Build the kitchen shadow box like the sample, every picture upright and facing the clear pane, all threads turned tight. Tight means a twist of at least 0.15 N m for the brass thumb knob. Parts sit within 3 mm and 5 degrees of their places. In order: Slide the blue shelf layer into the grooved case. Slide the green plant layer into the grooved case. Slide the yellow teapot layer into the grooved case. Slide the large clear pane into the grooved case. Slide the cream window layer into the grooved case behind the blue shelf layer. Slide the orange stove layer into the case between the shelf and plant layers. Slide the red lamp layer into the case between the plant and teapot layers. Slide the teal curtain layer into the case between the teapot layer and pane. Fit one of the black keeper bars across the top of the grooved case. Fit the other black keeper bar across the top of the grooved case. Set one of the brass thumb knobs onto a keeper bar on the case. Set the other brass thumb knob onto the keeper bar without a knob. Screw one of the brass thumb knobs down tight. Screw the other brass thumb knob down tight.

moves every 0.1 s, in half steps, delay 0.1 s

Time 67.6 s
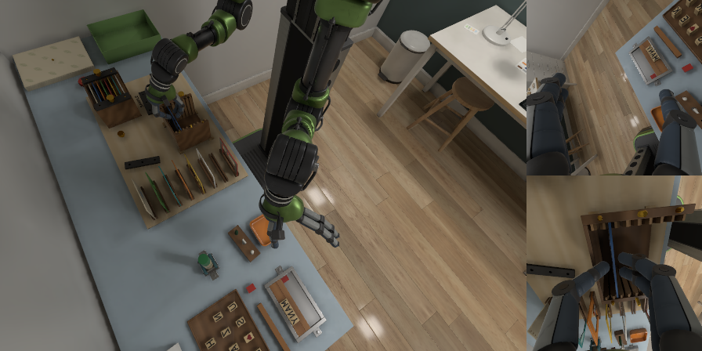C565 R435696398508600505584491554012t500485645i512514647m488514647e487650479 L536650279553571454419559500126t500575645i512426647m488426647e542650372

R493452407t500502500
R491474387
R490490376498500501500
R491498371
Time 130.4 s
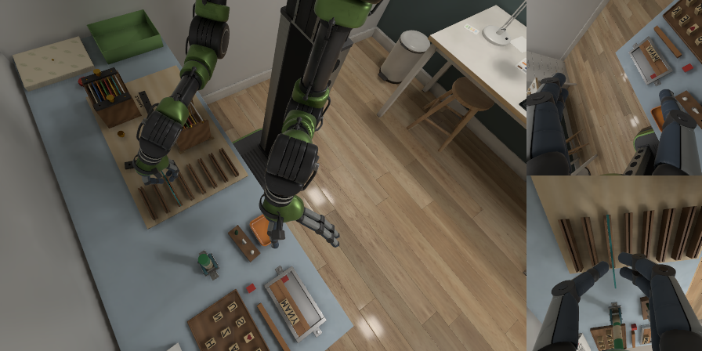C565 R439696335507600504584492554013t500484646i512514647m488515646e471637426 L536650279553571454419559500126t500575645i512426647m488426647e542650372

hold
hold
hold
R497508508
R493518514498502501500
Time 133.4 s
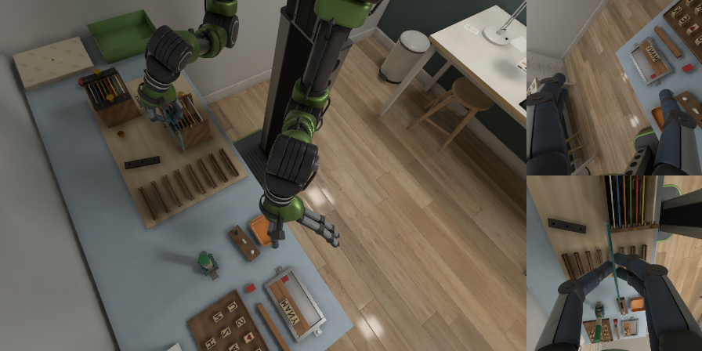C565 R445665373504600507584493553000t500492645i512506647m488507646e478648451 L536650279553571454419559500126t500575645i512426647m488426647e542650372

R523504625505500502500
R524504622505500502500
R523504614505500502500
R520502592
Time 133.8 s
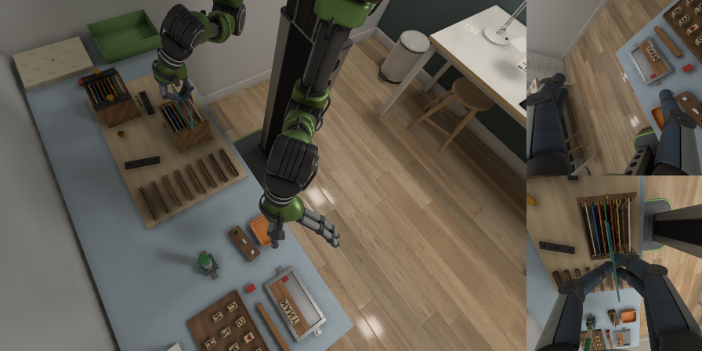C565 R449666395502600510584493553000t500492645i512506647m488507646e483650470 L536650279553571454419559500126t500575645i512426647m488426647e542650372

R514502568
R508508538
R503514518
R502516506502500499500
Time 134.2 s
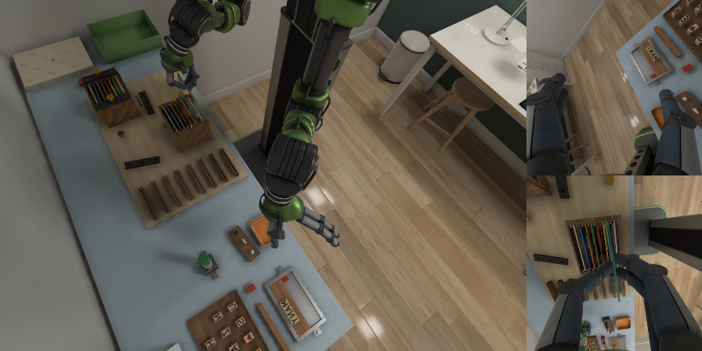C565 R451667406502599511584493553000t500492645i512506647m488507646e487650482 L536650279553571454419559500126t500575645i512426647m488426647e542650372

R501514502
R501508502
R501504502
hold
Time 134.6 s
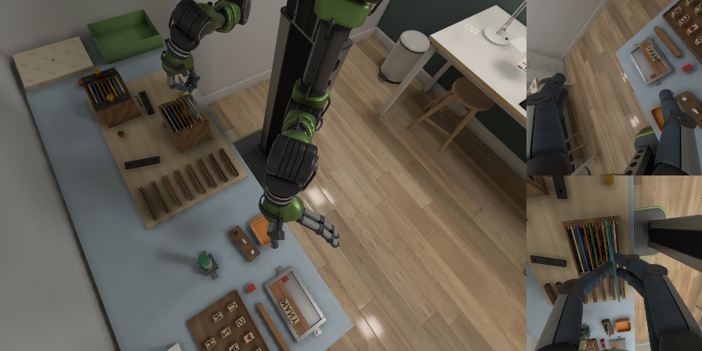C565 R451670406502599511584492553000t500492645i512506647m488507646e487650484 L536650279553571454419559500126t500575645i512426647m488426647e542650372

hold
hold
R501504502501504497500
R500506500504508494500
R500508500
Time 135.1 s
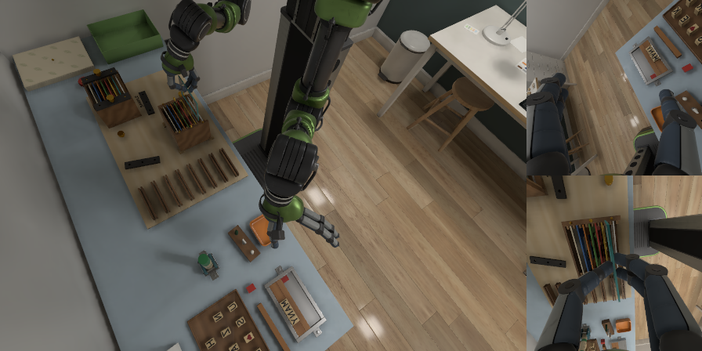C565 R451670406503599512585491552000t500492645i512506647m488507646e487650484 L536650279553571454419559500126t500575645i512426647m488426647e542650372

R500508500
R501510502
R503512503
R504514500t500509496m500491496
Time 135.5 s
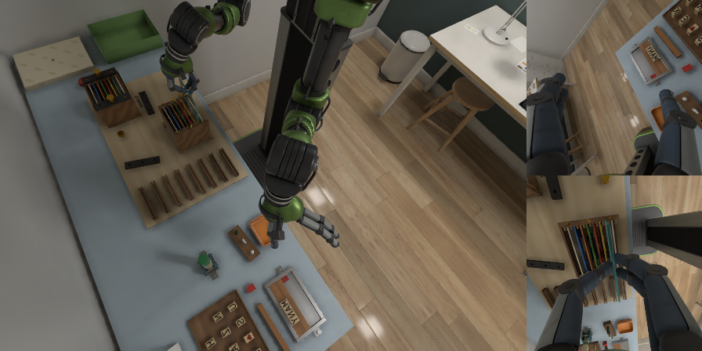C565 R451672405505599513586489550000t500492645i512506647m488507646e487650482 L536650279553571454419559500126t500575645i512426647m488426647e542650372

R506514498
R504516498
R503518501499500498500
R499522507494500496500
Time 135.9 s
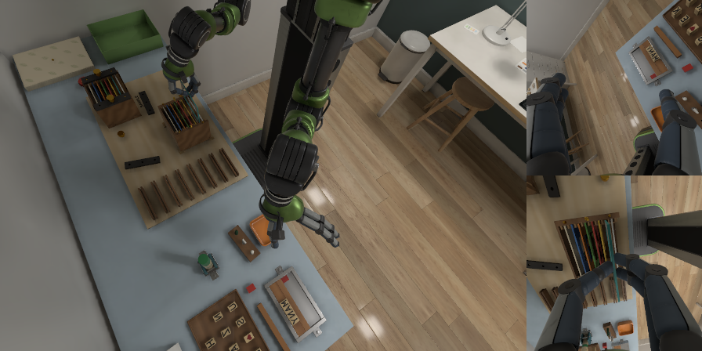C565 R451675405505599513586489550000t500492645i512506647m488507646e487650483 L536650279553571454419559500126t500575645i512426647m488426647e542650372

R495526513489500494500
R492536517488500492500
R493548514489500494500
R495556509
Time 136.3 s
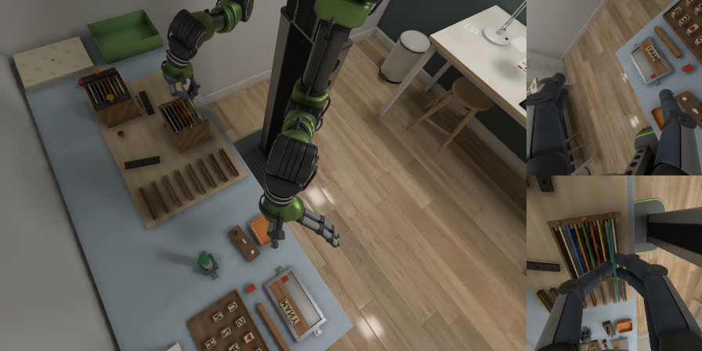C565 R450680407509599508585488551000t500492645i512506647m488507646e489649487 L536650279553571454419559500126t500575645i512426647m488426647e542650372

R498558505
R502554504
R502550504
R501542502
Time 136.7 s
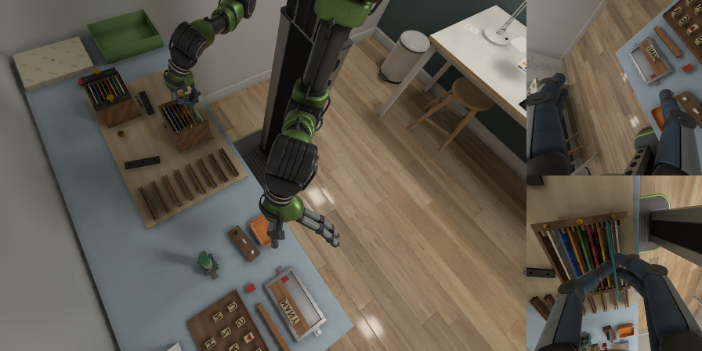C565 R450690407510599506585488551000t500492645i512506647m488507646e491648491 L536650279553571454419559500126t500575645i512426647m488426647e542650372

R501530502
R501518502
hold
hold
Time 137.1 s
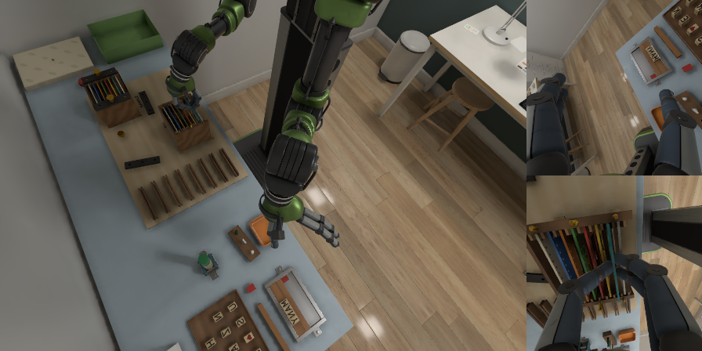C565 R450695407510599506585488551000t500492645i512506647m488507646e492648492 L536650279553571454419559500126t500575645i512426647m488426647e542650372

hold
hold
hold
R503498501
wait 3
Rt500507497i500493497m500493497
Rt500502499i500498499m500498499
Rt500499500i500501500m500501500
Rt500498500i500502500m500502500
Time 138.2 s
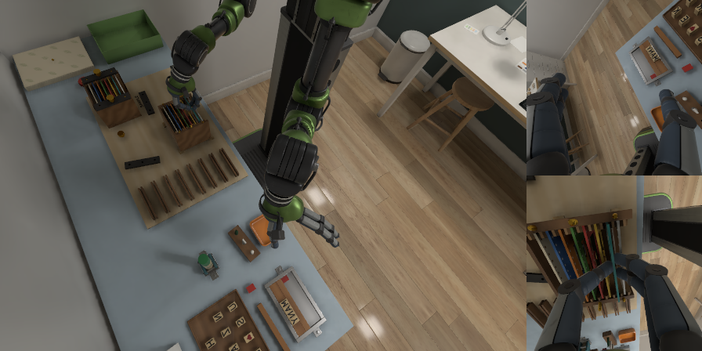C565 R450695407510599506585488551000t500491645i512507647m488507646e492648492 L536650279553571454419559500126t500575645i512426647m488426647e542650372

Rt500497500i500503500m500503500
Rt500496500i500504500m500504500
Rt500493500i500506500m500505500
Rt500493501
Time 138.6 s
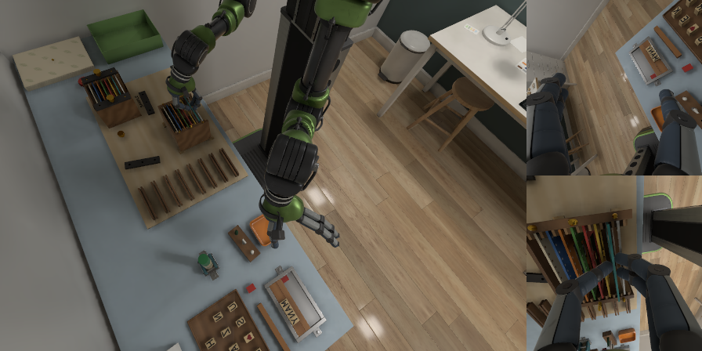C565 R450695407510599506585488551004t500489645i512510647m488510647e492648492 L536650279553571454419559500126t500575645i512426647m488426647e542650372

Rt500492501
R500500500
R500496500t500492502
R498472501
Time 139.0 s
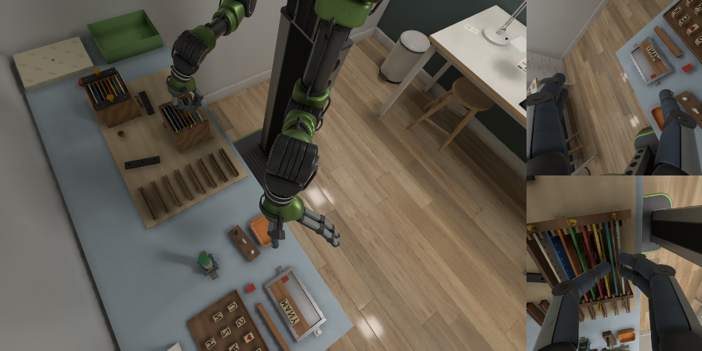C565 R450695407510599506585488551011t500486644i512514647m488514647e492648492 L536650279552571454419559500126t500575645i512426647m488426647e542650372

R493442503497504499500t500487502i500505500m500505500
R477418512491524499500t500484501i500513500m500514500
R456412525484546503500t500482500i500521500m500521500
R429428541480568504500t500479499i500526499m500526500
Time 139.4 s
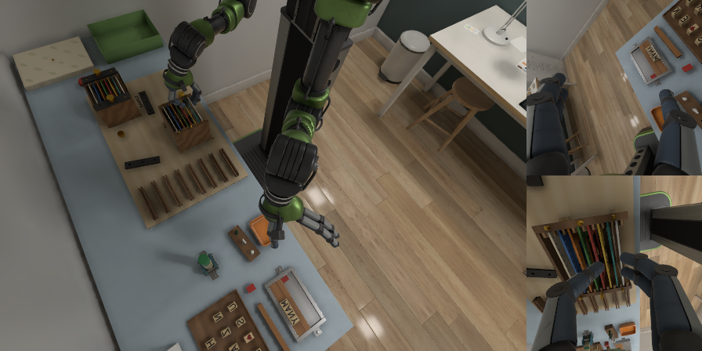C565 R449687407511599503587489547027t500474646i512519647m488519647e492648491 L536650279553571454419559500126t500575645i512426647m488426647e542650372

R405452553480582504500t500477500i500528500m500528500
R391476560482588503500t500474500i500529500m500529500
R387490561486590504500t500474500i500529500m500524500
R386502559488588503500t500478499m500520500
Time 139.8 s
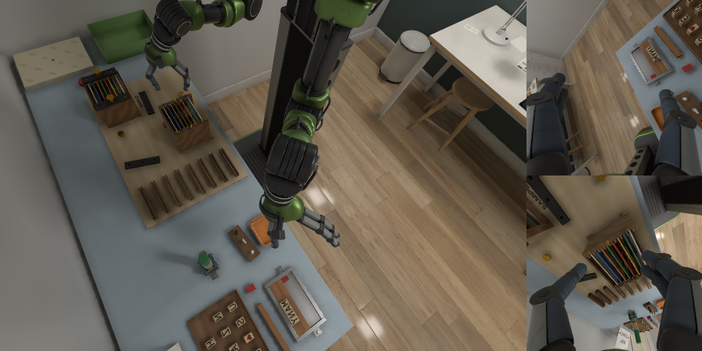C565 R434677415507599487600494505086t500447646i512550648m488550647e496648489 L536650279553571454419559500126t500575645i512426647m488426647e542650372

R388516559490584502500i500515499m500514499
R392536557494580501500t500493499m500510499
R400558551501576497500
R416580542507568495500
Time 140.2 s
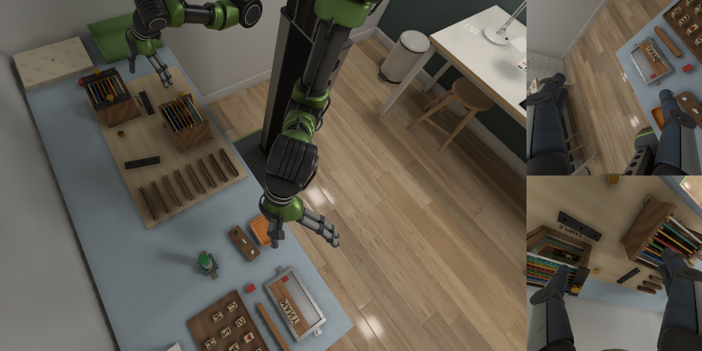C565 R414679425497598479589493455126t500426645i512574647m488572647e495649481 L536650279553571454419559500126t500575645i512426647m488426647e542650372

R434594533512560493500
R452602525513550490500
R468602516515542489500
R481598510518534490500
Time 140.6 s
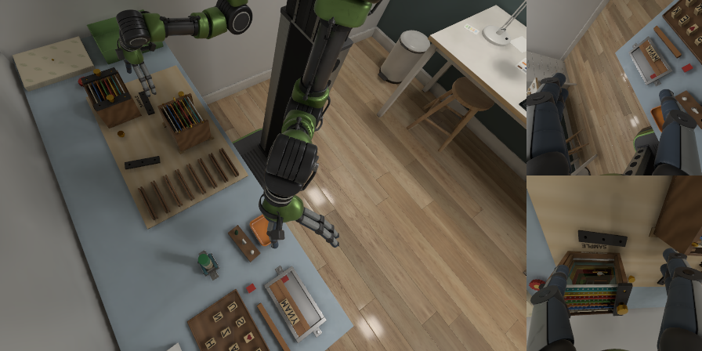C565 R401695431495599486566492425126t500424645i512574647m488574646e486650474 L535650279553571454419559500126t500575645i512426647m488426647e542650372

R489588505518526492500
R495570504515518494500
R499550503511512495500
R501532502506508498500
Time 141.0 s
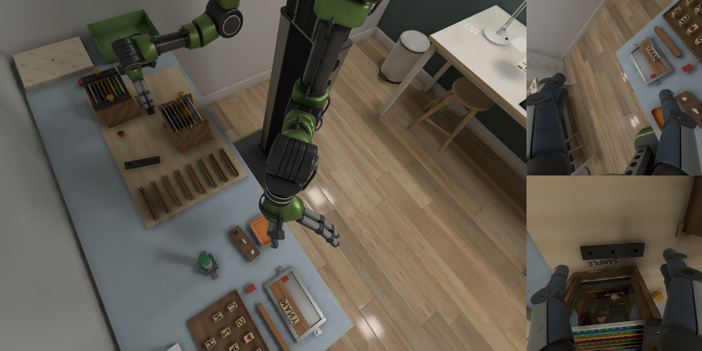C565 R398711432499600496551497414126t500424645i512574647m488574646e478650468 L536650279553571454419559500126t500575645i512426647m488426647e542650372

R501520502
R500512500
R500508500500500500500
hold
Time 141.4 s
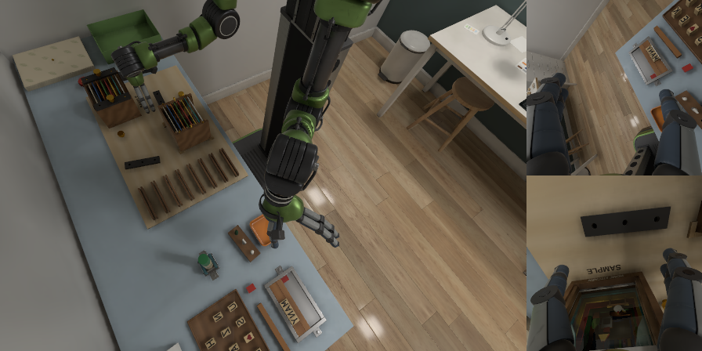C565 R398716433500600499548499412126t500424645i512574647m488574646e476650467 L536650279553571454419559500126t500575645i512426647m488426647e542650372

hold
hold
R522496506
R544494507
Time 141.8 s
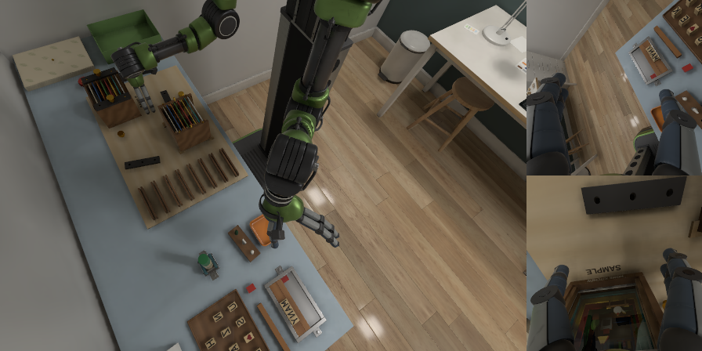C565 R398716432500600499548499412126t500424645i512574647m488574646e476650467 L536650279553571454419559500126t500575645i512426647m488426647e542650372

R562492508
R567490508500498500500
R558492508
R544494507
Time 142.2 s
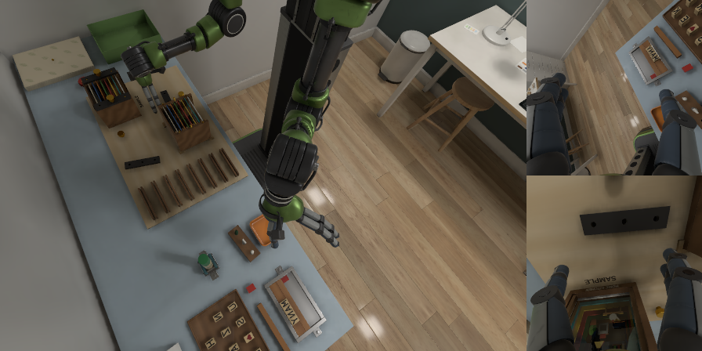C565 R406715433500600499548499412126t500424645i512574647m488574646e483650471 L536650279553571454419559500126t500575645i512426647m488426647e542650372

R526502504
R512508503
R503510501
R501508502
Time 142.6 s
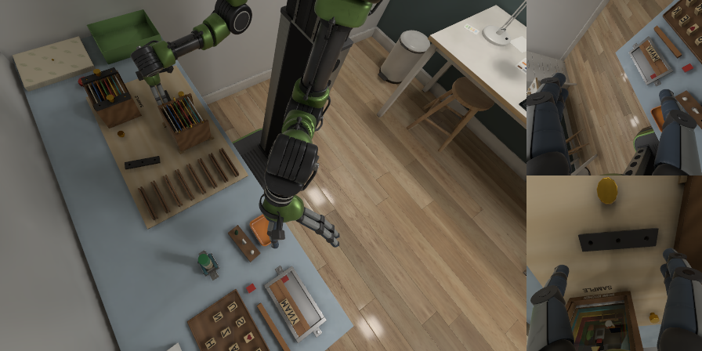C565 R412715434500600499548499413126t500424645i512574647m488574646e486650474 L536650279553571454419559500126t500575645i512426647m488426647e542650372

hold
hold
R501500502
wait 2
R519508505
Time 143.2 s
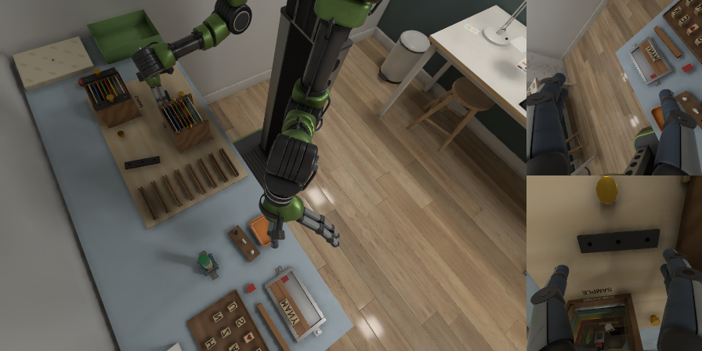C565 R412717434500600499548499413126t500424645i512574647m488574646e486650474 L536650279553571454419559500126t500575645i512426647m488426647e542650372

R536518508500502500500
R541526511
R534530507
R519530505
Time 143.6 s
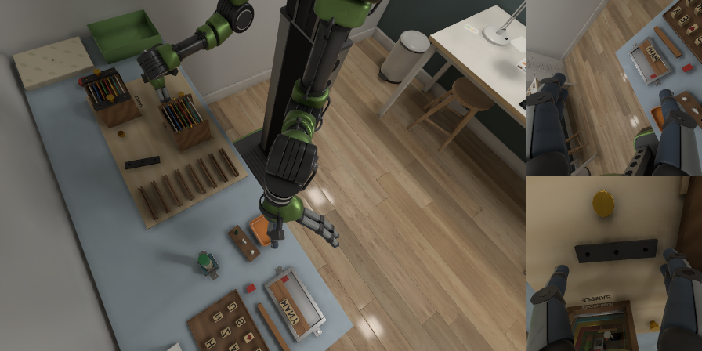C565 R417719435500600499548499412126t500424645i512574647m488574646e489650477 L536650279553571454419559500126t500575645i512426647m488426647e542650372

R510530502t500505500i500495500m500495500
Rt500506500
R503510501m500495500
Rt500507501i500495500m500494500
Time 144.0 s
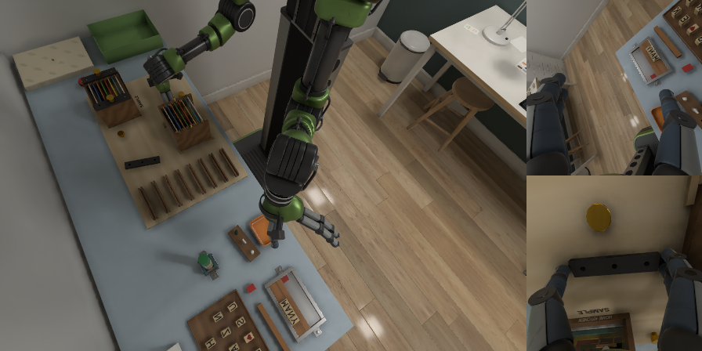C565 R419724435500600499548499412126t500426645i512572647m488571646e489650477 L536650279553571454419559500126t500575645i512426647m488426647e542650372

Rt500508501i500494500m500493500
R502504504t500508501i500494501m500493501
Rt500506501i500493501m500496501
Rt500502501i500492501m500497501
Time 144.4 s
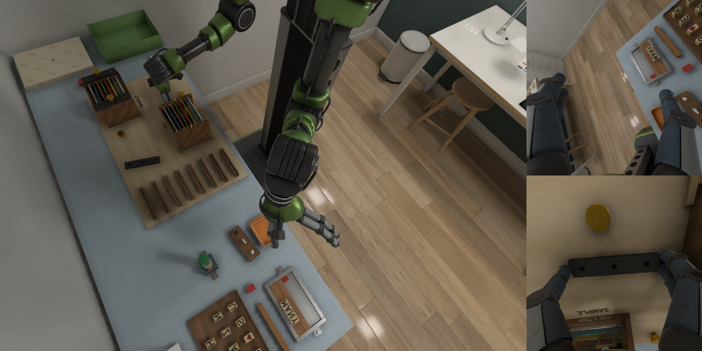C565 R419724435500600499548499412122t500430644i512570645m488569645e489650477 L536650279553571454419559500126t500575645i512426647m488426647e542650372

Ri500495501
Rt500509503i500495502m500493502
Rt500515503i500492503m500490503
Rt500518503i500489503m500487503
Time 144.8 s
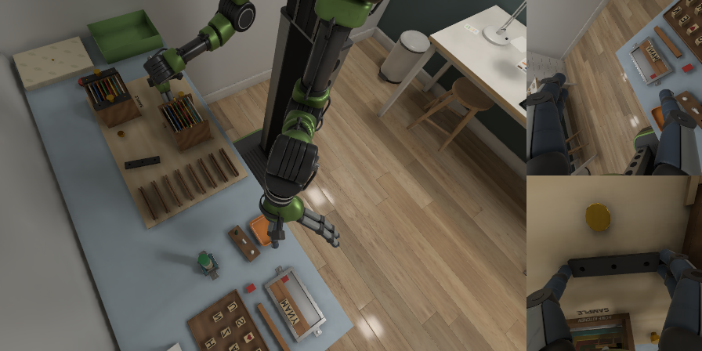C565 R419724435500600499548499412121t500430644i512568646m488568645e489650477 L536650279553571454419559500126t500575645i512426647m488426647e542650372

R502500504t500517503
R503480501i500488503
R503456501500498500500t500515503m500486503
R501428502493488499500
R502414504487474495500
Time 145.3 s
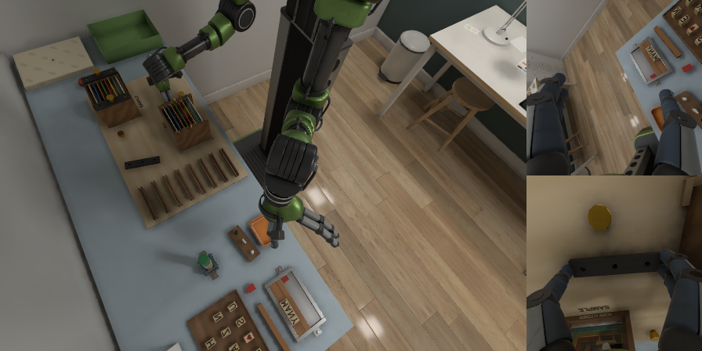C565 R419721435500600499548499412119t500433645i512569646m488568646e490650478 L535650279553571454419559500126t500575645i512426647m488426647e542650372

R500404504482456493500
R502400504481442495500
R504396498481428502500
R509398492485418506500
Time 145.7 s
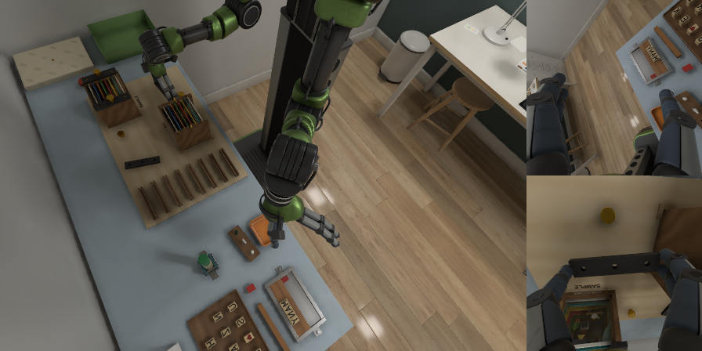C565 R419705435505599490566490426119t500432645i512569646m488568646e496649482 L536650279553571454419559500126t500575645i512426647m488426647e542650372

R520410476493408509500
R533426460498402512500
R544448444503398512500
R549468438507396510500
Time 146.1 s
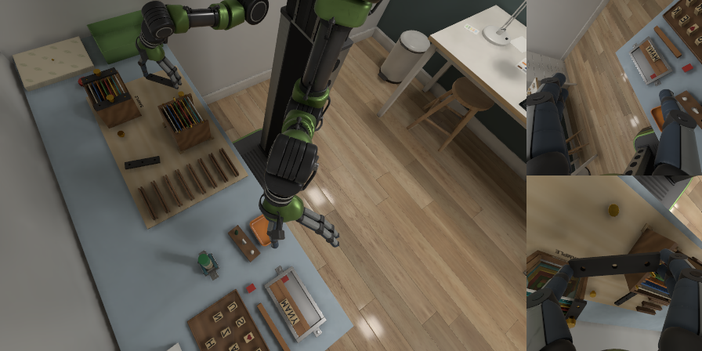C565 R422689431507599488595490471119t500432645i512569646m488568646e501648486 L536650279553571454419559500126t500575645i512426647m488426647e542650372

R551484435509400511500
R548494440510408513500
R540498450507424512500
R531502465506444508500
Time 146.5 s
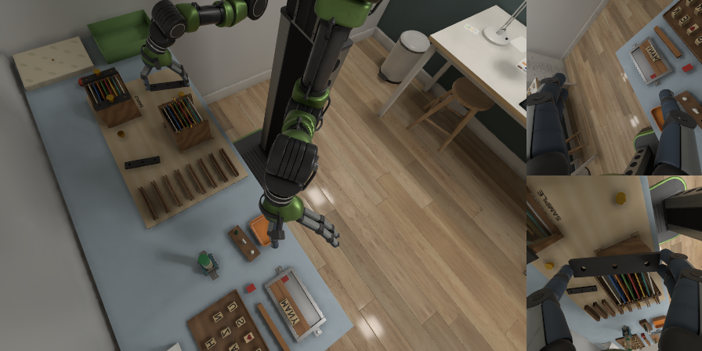C565 R431685420504600497595497531119t500432645i512569646m488568646e500647491 L536650279553571454419559500126t500575645i512426647m488426647e542650372

R520508481502468506500
R509512492501486502500
R504514500
R501512502
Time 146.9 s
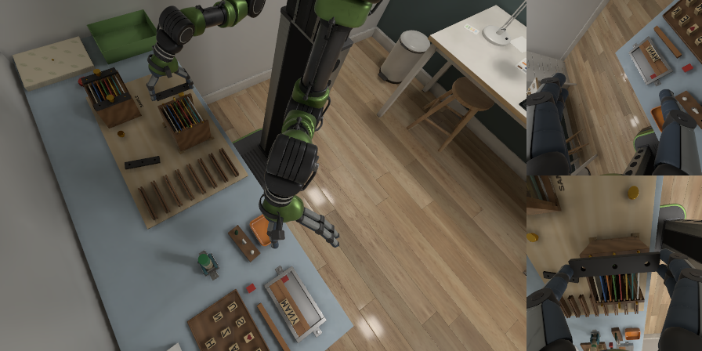C565 R434685415500600501584499553119t500432645i512569646m488568646e499647493 L536650279553571454419559500126t500575645i512426647m488426647e542650372

R501510502
R501506502
hold
hold
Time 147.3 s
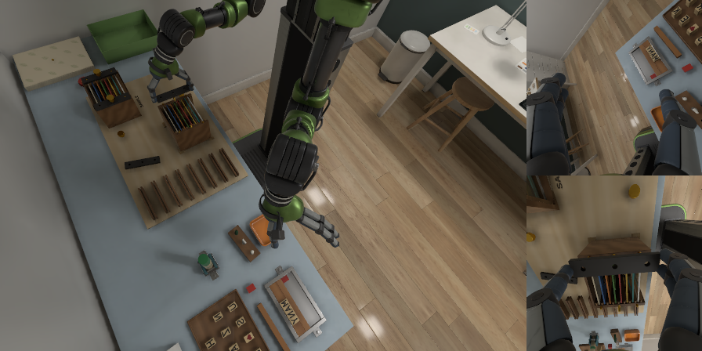C565 R434688415501600501584499554119t500432645i512569646m488568646e499647493 L536650279553571454419559500126t500575645i512426647m488426647e542650372

hold
R499506503497500499500
R499512503
R499516503497500499500
R501518502
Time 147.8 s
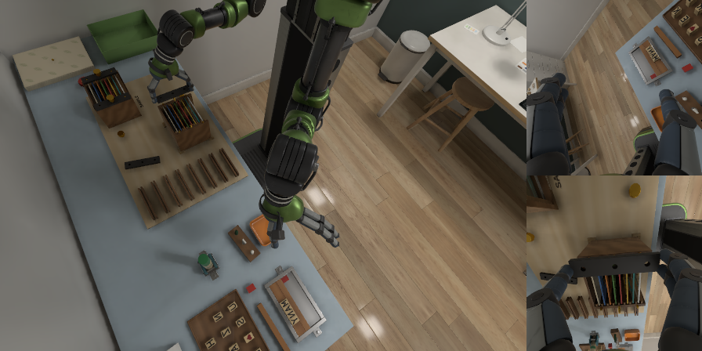C565 R434689415501600500584499554119t500432645i512569646m488568646e499646493 L536650279553571454419559500126t500575645i512426647m488426647e542650372

R501518502
R501516502
R501516502
R501516502
